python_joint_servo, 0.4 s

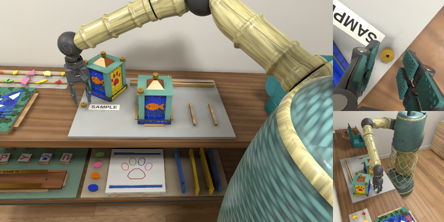R joints 111 5 46 69 128 63 66, 890 51 914, 0 0 -100, 34 94 0, 39. Torso joints 637. Camera 102 356 1512, 53 -56 -64, -68 -73 7
arm.servo_j([1.931, 0.092, 0.810, 1.206, 2.235, 1.100, 1.147])
arm.gripper.move(0.039)
torso.move(0.637)

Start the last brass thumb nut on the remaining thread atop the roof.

arm.servo_j([1.896, 0.086, 0.800, 1.193, 2.220, 1.075, 1.148])
arm.gripper.move(0.000)
